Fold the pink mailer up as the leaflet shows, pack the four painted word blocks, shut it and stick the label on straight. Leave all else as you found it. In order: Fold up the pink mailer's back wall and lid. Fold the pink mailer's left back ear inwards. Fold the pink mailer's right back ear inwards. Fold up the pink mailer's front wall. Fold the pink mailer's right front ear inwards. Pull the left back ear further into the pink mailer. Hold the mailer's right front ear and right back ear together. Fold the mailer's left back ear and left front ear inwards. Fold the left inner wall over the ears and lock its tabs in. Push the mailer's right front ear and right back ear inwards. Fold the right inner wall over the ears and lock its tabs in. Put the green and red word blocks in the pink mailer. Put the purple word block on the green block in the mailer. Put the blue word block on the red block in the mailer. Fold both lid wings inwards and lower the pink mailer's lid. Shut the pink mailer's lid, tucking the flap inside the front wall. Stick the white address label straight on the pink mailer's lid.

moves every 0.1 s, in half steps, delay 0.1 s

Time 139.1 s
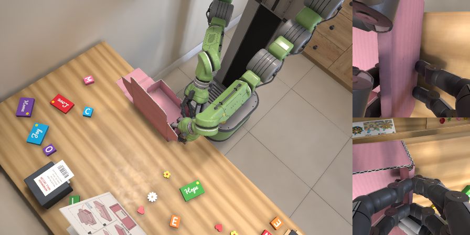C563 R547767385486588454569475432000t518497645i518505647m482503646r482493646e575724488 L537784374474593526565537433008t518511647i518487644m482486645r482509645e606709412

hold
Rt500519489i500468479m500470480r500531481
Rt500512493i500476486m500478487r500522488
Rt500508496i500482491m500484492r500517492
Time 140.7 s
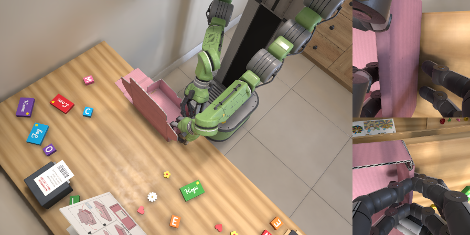C563 R547767385486588454570476433000t518497645i518504647m482503646r482493646e575724488 L537784374474593527563537432027t518520647i518477647m482478647r482519646e606709412

Lr500501500
R500506504
R501510506
R501512506
R501516506
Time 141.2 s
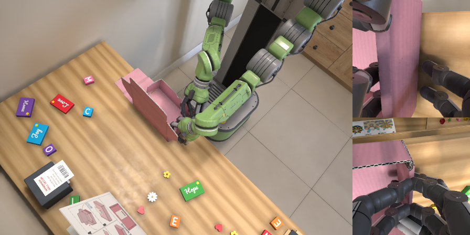C563 R547767385486587454570475433000t518497645i518505647m482503646r482493646e575724489 L537784374474593527563537432024t518520647i518480647m482480647r482520646e606709412

R501518508
R501522508502498500500
hold
hold
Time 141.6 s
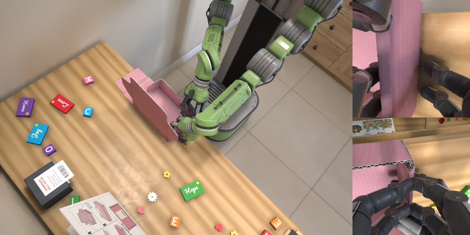C563 R547767385487587453570475433000t518497645i518505647m482503646r482493646e575724489 L538784374474593527563537432024t518520647i518480647m482480647r482520646e606709412

R501518508 L500502502
R501512508 L500506504
R501508508 L502508504
R499504508 L502506504
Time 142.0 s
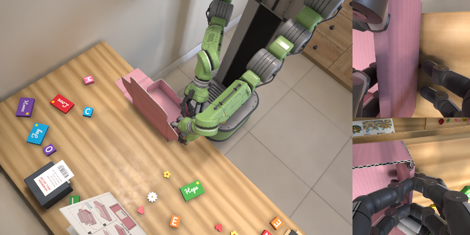C563 R547767386487587453570475433000t518497645i518505647m482503646r482493646e575724489 L538785374474593527563537432023t518519646i518480647m482480647r482520646e606709412

L503504506
hold
R500502504 Lt500502501
Lt500499501i500503500m500503500r500498500
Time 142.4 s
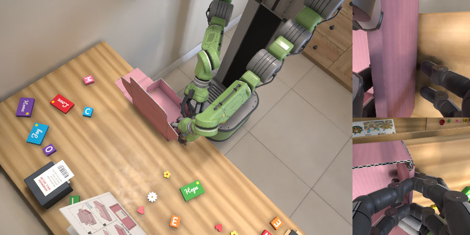C563 R547767386487588454570475433000t518497645i518505647m482503646r482493646e575724489 L538785374475593527563537432023t518518646i518479647m482479647r482520646e606709412

Lt500496500i500505500m500505500r500496500
Lt500496500i500501500m500502500r500496500
L502502504t500496500i500499500m500499500r500495500
Lt500496501r500496501
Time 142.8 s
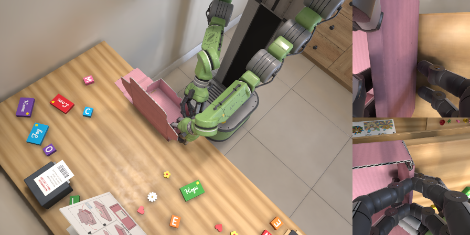C563 R547767386487588454570475433000t518497645i518504647m482503646r482493646e575724489 L538786375475593527563537432016t518513646i518481647m482481647r482515646e606709412

Lt500496501r500496501
Lt500496500r500495500
Lt500495500r500494500
Lt500499500r500494500
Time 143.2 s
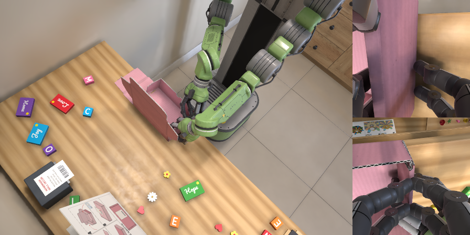C563 R547767386487588454570476433000t518497645i518504647m482503646r482493646e575724489 L538786374475593527563537432013t518509647i518479647m482480647r482510647e606709412

Lr500494500
Lt500491496i500515495m500515495r500488494
Lt500482490i500527488m500528488r500476485
Lt500476486i500534482m500535481r500468477
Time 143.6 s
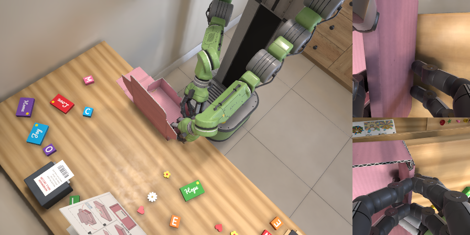C563 R547767386487588454570476433000t518497645i518504647m482503646r482493646e575724489 L538786375475593527563537432005t518505645i518484646m482483646r482504645e606710412

Lt500478487i500531483m500533482r500470479
Lr500471480
L502496502t500480488m500532483
hold
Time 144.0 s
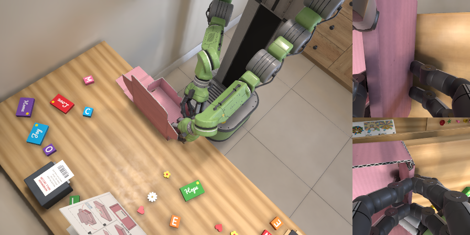C563 R547767386487588454570476433000t518497645i518504647m482503646r482493646e575724489 L538786374475593527563537432004t518504645i518484645m482484646r482504645e606710412

hold
L502496502
hold
hold
R500508504 L502498502
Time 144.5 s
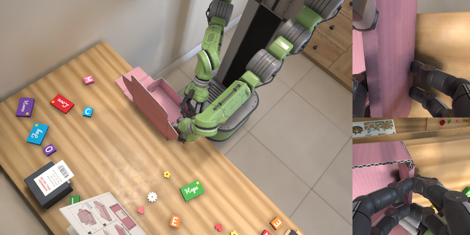C563 R547767386487588454570475433000t518497645i518504647m482503646r482493646e575724489 L538786374475593527563537432004t518504645i518484645m482484646r482504645e606710412

R500512504500502500500
R501518506 L502500502
R499524506
R499528506 L502502502
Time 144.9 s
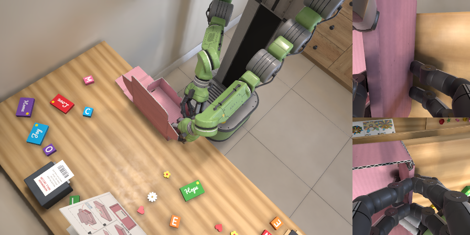C563 R547767386487587453570475433000t518497645i518504647m482503646r482493646e575724489 L538786374475593527563537432004t518504645i518484645m482484646r482504645e606709412

R499532508
R501538508504502502500 L502502502
R501542508 L502504502i500531483r500472481
hold
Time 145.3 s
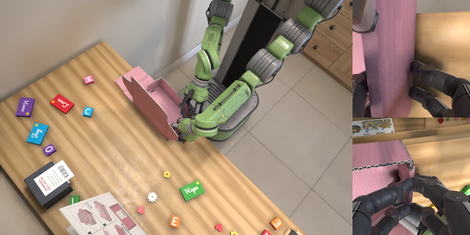C563 R547767386486587452569474433000t518497645i518505647m482503646r482493646e575724489 L538786374474593527563537432004t518504645i518484645m482484646r482504645e606709411

R499542510
hold
hold
hold
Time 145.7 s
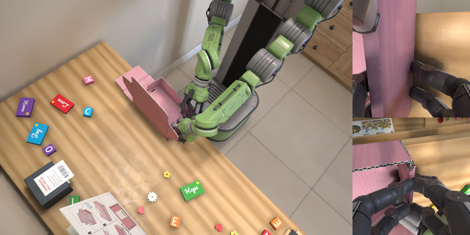C563 R547767386487587452569474433000t518497645i518505647m482503646r482493646e575725489 L538786374474593527563537432004t518504645i518484645m482484646r482504645e605709411

R499546510
R499550510
R497554510
R497556512
R497558512
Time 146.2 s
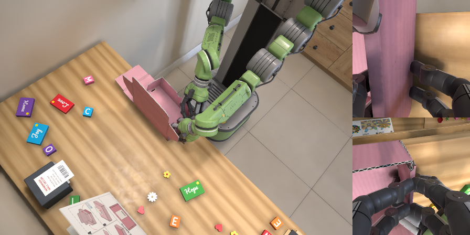C563 R547768386487587452569473433000t518498644i518506647m482503646r482493646e575725489 L538786374474593527563537432004t518504645i518484645m482484646r482504645e605709411

hold
hold
Lt501485491i500524488m500525487r500479488
Lt501488494i500519492m500520491r500485492
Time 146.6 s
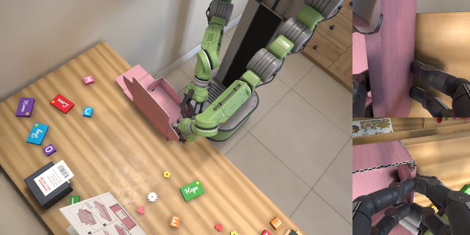C563 R547768386487586451569473433000t518499644i518507647m482503646r482493646e575725489 L538786374474593527563537432005t518505645i518484645m482484646r482505646e605709411

Lt500491496i500516494m500517493r500488494
L502504502t500492496i500513495m500514494r500491495
Lt500493497i500510496m500511496r500492496
Lt500494497i500509497m500510496r500493497
Lt500495498i500508498m500509497r500494498
Li500507498m500508497
R497554512 Lt500493497i500510496m500511496r500491496
R497548512 Lt500485492i500521490m500522490r500480489
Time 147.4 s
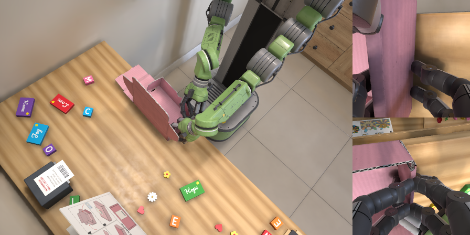C563 R546768386487587451569473433000t518499644i518507647m482503646r482493646e574725489 L538786374474593527563537432006t518506646i518484646m482483646r482506646e605709411

R499538510 Lt500486493i500520491m500521491r500481490
R499528510 L502502502t500496498i500507498m500507498r500494498
R501518510 L500500504t500502501i500499500m500499500r500502501
R501510508 L501498506t500503501i500499500m500499500r500503501
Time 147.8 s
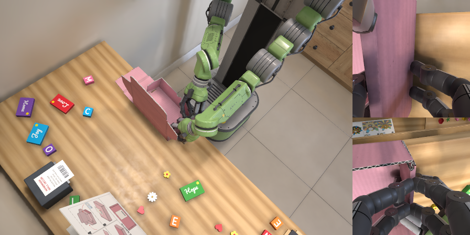C563 R546768386487587453569474432000t518498645i518506647m482503646r482493646e575724489 L538786374475593527563537432008t518506646i518482646m482481646r482506646e606709411

R501502508 L501496506t500503500i500499499m500499499r500503500
R501500508 L499494508t500503500i500498500m500498500r500504500
L499492508500502500500t500508500i500495500m500495500r500508500
L499490508t500511500i500492500m500492500r500512500
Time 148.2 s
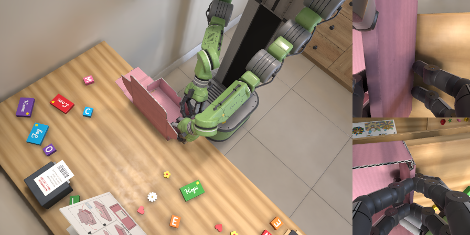C563 R546767387486588454569476432000t518498645i518506647m482503646r482493646e575724490 L537785375475593527563537432019t518513646i518478646m482477646r482512646e606710412

Li500492500m500494500
R500508504 L501496506t500505500i500494500
R500514504
R499520506 L502498504i500501500
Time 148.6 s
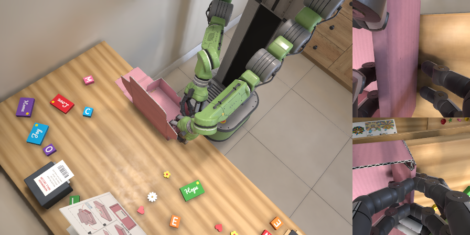C563 R546767387486588454569475432000t518498644i518506648m482503646r482493646e575724490 L537784376475593527563537432033t518520646i518471646m482472647r482520646e606709412

R497526506t500519488 Li500504500m500501500
R497532508 Li500505500
R497536508 Li500505500
Li500505500
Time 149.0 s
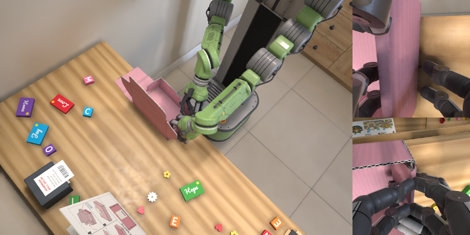C563 R546767387486587453569474433000t518499644i518507648m482503646r482493646e575725490 L537784376475593527563537432030t518520646i518474647m482473647r482520646e606709412

R497536508 Lt500500501i500505500m500501500
Li500505500m500502500
Lm500504500
Li500504499m500504500
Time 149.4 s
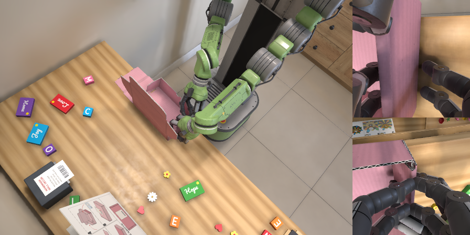C563 R546767387487587452569474433000t518499644i518507648m482503646r482493646e575725490 L537784376475593527563537432027t518520647i518476647m482475646r482520646e606709412

Lt500497499i500503499m500502500r500498500
Lt500494500i500501500m500505500r500496501
Lm500505500
Lt500495500m500499500r500495500
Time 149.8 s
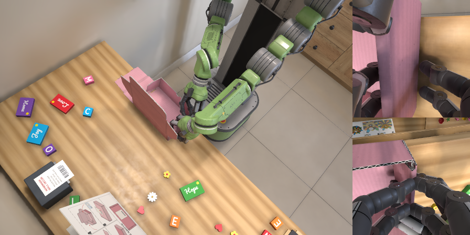C563 R546768387487587452569474433000t518499644i518507648m482503646r482493646e575725490 L537784376475593527563537432022t518514647i518477647m482478647r482517647e606709412

Lt500495500m500499500r500494500
Lt500495500r500494500
Lt500495500r500495500
Lt500500499r500494500
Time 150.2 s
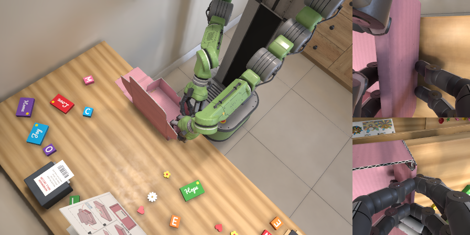C563 R546768387487587452569474433000t518499644i518507647m482503646r482493646e575725490 L538784376475593527563537432018t518510647i518476647m482476647r482511647e606709412

Lt500497499i500505499m500504499r500497499
Lt500494497i500510497m500510497r500493496
Lt500490496i500515495m500514496r500488494
Li500512496m500511496
Rt500518489i500463476m500468477r500533478 Li500507498m500506498
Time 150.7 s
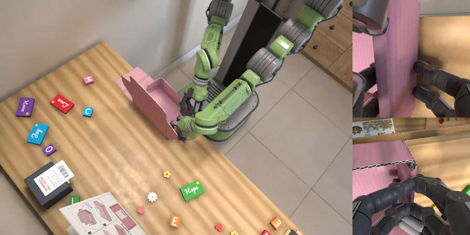C563 R546768387487587453569474433000t518499644i518507647m482503646r482493646e575725490 L538785376475593527563537432007t518508646i518484645m482483645r482507645e606709412

Rt500514493i500468482m500473483r500528484
Rt500510495i500474486m500478487r500522488
Rt500506498i500480491m500485492r500516493
Rt500502500i500487495m500491496r500509496
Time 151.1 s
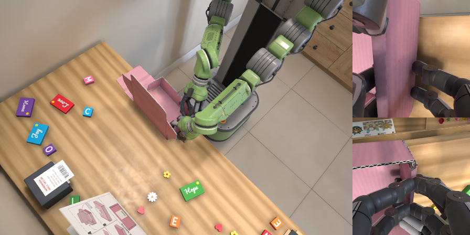C563 R546768387487587453569474433000t518498644i518508647m482503647r482493646e575725490 L538785376475593527563537431007t518507646i518484645m482483645r482506645e606709412

R499534506
R501522506t500502499i500487495
R503510506504502502500t500503499i500486495m500488495r500512495
R504496504502504502500t500504498i500485494m500487494r500513494
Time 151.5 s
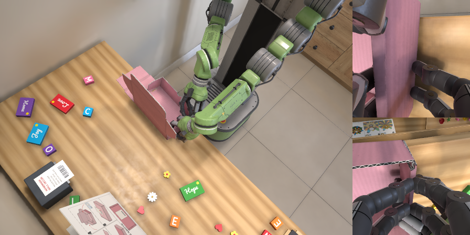C563 R546768387486587453569474432000t518498645i518506647m482504647r482492647e575724490 L537785376475593527563537431007t518507646i518484645m482483645r482506645e606709412

R508486501i500483493m500486493r500514494
R510486497500502502500t500506497i500483492m500484492r500516493
R511494495t500508496i500483491m500483491r500517492
R510500497t500507497i500485493m500486493r500514494
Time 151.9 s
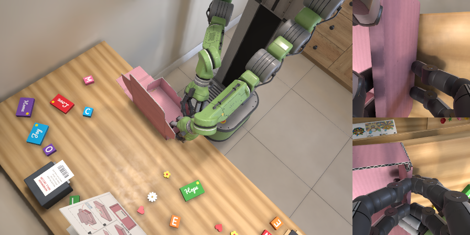C563 R547766386485588455567476430000t518495646i518504647m482504647r482493647e576724489 L537785375475593527563537431007t518507646i518484645m482482645r482505645e606709412

Rt500505498i500490495m500490495r500509496 Li500505498m500507498r500495497
hold
hold
R498508502
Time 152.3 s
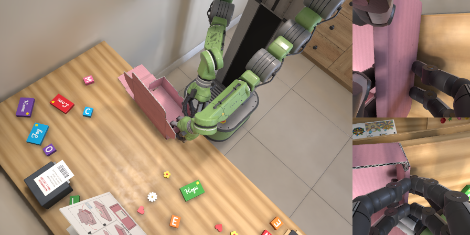C563 R548766386485588455568476430000t518494646i518506648m482504647r482492647e576723489 L537785375475593527563537431007t518507646i518484645m482482645r482505644e606709413

R498514502t500503498i500492496m500494497r500507497
R498520504i500492496r500506497
R498526504t501501499i500492496m500494497
R498530504t501502500i500488495m500491496r500509496 Lt501493497i500504499r500496499
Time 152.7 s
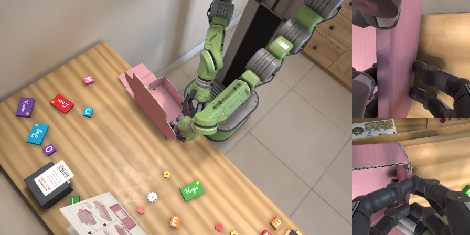C563 R548767386485587454568475431000t518498644i518508648m482504647r482492647e576724489 L537785375475593527563537431007t518507646i518484645m482482645r482505644e606709412

R498534504
R498534504t501499501i500487495
Ri500487494r500508496
Ri500486494r500509496
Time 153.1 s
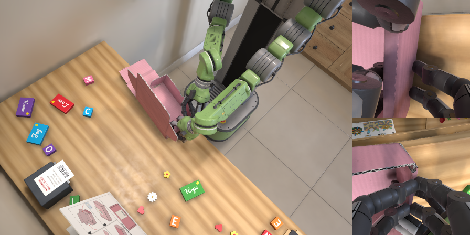C563 R548768386485587454567475431000t518502641i518510649m482504647r482492647e575724489 L537784375475593527562537431006t518507646i518485645m482482645r482504645e606709412

Ri500485494
R499526508t501496503
R499518508
R497510510i500484494
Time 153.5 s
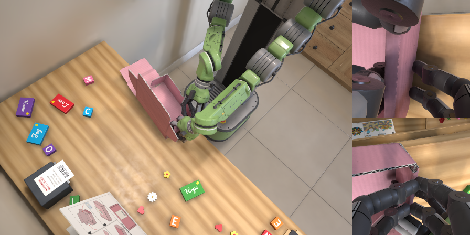C563 R547768386485587454567474431000t518502641i518510648m482504647r482492647e575724489 L537785376475593527562537431006t518507646i518485645m482482645r482504645e606709412

R497502508t501497503
R497496508t501499503m500490496r500510496
R495492511500504504500t501495503i500492496m500497497r500504498
R489490513499510506500t500487503i500504497m500508499r500494499
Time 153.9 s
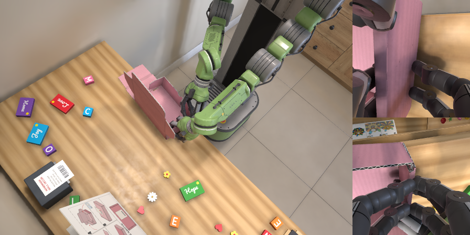C563 R546767387484588455567476430000t518497644i518508648m482504647r482492647e575724490 L537785375475593527563537431007t518506645i518483646m482482646r482504645e606709413

R488486515497514506500t500482502i500512498m500516500r500488500 Li500506498m500509497r500497499
R488486515499512506500i500514500m500515501r500488501
R491492511498508504500i500510501
R495498507r500496500
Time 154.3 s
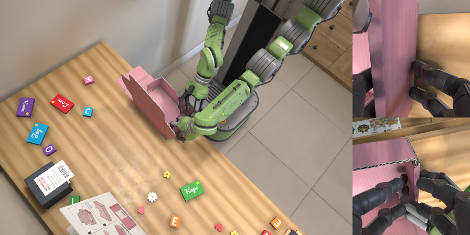C563 R544765390478587455562478425022t518480646i518519647m482518647r482482647e576725492 L537785375475593527563537431007t519506645i518483646m482482646r482505645e606709413

R497502506
R497502506
R497502506
R497502506
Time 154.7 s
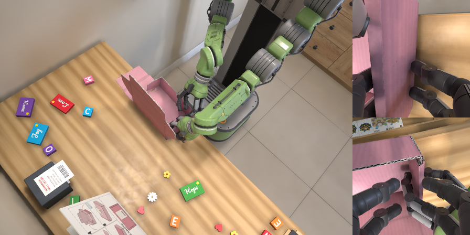C563 R543765390477586455562477425025t518479646i518521647m482520647r482479647e576725492 L537785375475593527563537432007t519506645i518483646m482482646r482505645e606709413

hold
hold
hold
R498506504502492498500
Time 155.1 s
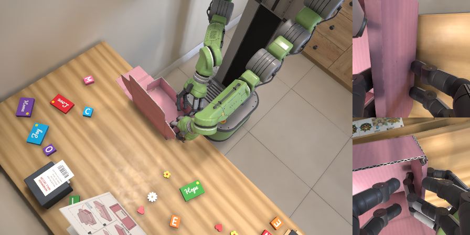C563 R543766391477586455562477425026t518479646i518521647m482520647r482479647e576725493 L537785375475593527563537431007t519506645i518483646m482482646r482505645e606709413

R497512506502486498500
R497514506502488500500
R498514504
R500518504
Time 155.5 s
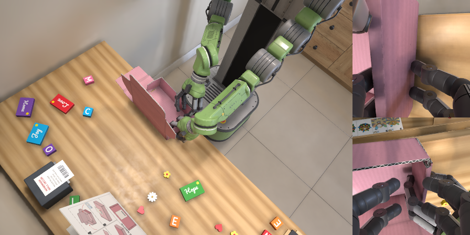C563 R542767391481587454567477429027t518479646i518522646m482521647r482479647e575726493 L537785375475593527563537432007t519506645i518483646m482482646r482505645e606709413

R500522504i500499500
R498528504502500500500
R499532506
Ri500497501
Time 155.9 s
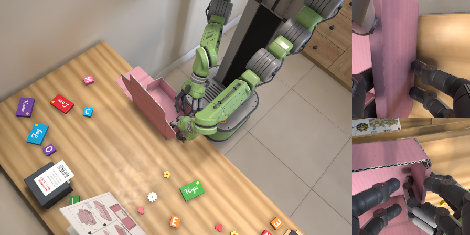C563 R542768391482586453567475430029t518479646i518525646m482521647r482479647e575726493 L537785376475593527563537431007t519506645i518483646m482482646r482505645e606709412

hold
R501524506i500494501
Ri500493501
R501522506i500492501
R499514506
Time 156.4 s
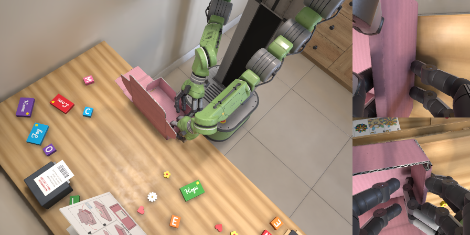C563 R542769391482586453567475430029t518479646i518524646m482521647r482479647e575727493 L537785376475593527563537432007t519506645i518483646m482482646r482505645e606709412

R499504506i500492501
R499496506i500491500
R499488506
R497490506i500490498 Lt499495497i501508497r501497499
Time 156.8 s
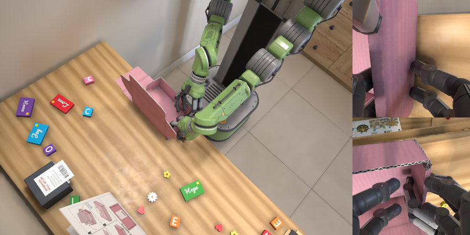C563 R542768391482587454567477429028t518479646i518523648m482521647r482479647e575726493 L537785375475593527563537432007t519505645i518482646m482482646r482505645e606709413

Lt499496498i501509497m501508497r501497499
R499504506 Li501509497m501508497r501496499
R499510506i500495498 Li501509497m501508497r501496499
R499514506i500496498 Li501509497m501508497r501496499
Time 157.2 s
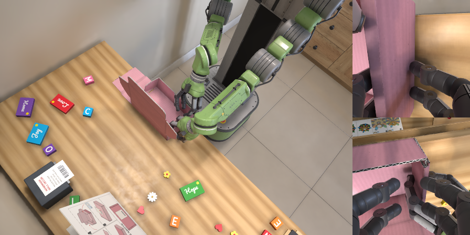C563 R542767392481587454567477429024t518479646i518519647m482521647r482479647e575726494 L537785375475593527563537432006t518505645i518482646m482483646r482505645e606709413

R499520506 Li501509496m501508496
R497524506 Li501509496m501508496
R497528508i500496499 Li501509496r501496498
R495532511 Li501509497m501508497r501496498
